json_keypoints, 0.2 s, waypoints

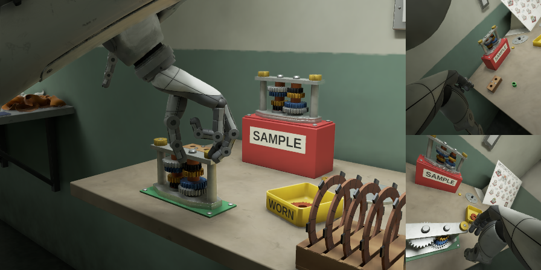R 505 90 110, 0 0 -100, 96 -30 0, 36, tips 14 23 134, 26 74 134, 6 78 135, -11 44 71. L 499 480 189, 0 0 -100, -100 0 0, 104, tips 9 10 133, 25 -112 135, 6 -113 135, -11 -113 131. Camera 236 -559 303, 38 90 -23, 92 -39 -1
{"right": {"points": [504.2, 90.4, 230.2, 477.7, 98.4, 110.1, 531.6, 81.7, 110.3], "thumb": [14.1, 23.4, 134.5], "index": [25.6, 73.9, 134.2], "middle": [6.4, 78.0, 135.1], "ring": [-10.6, 43.7, 71.3]}, "left": {"points": [499.6, 480.6, 309.4, 437.5, 480.2, 189.5, 561.2, 480.2, 189.3], "thumb": [8.8, 9.9, 133.1], "index": [24.9, -112.5, 134.8], "middle": [6.5, -112.6, 135.3], "ring": [-11.4, -113.2, 131.3]}}

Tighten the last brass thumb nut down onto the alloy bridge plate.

{"right": {"points": [537.7, 113.6, 229.4, 510.2, 121.8, 109.3, 565.8, 104.6, 109.5], "thumb": [14.5, 24.5, 134.2], "index": [25.8, 78.1, 135.2], "middle": [6.4, 77.9, 135.1], "ring": [-10.6, 43.7, 71.4]}, "left": {"points": [501.0, 479.9, 308.8, 438.9, 479.8, 188.9, 562.6, 479.7, 188.7]}}
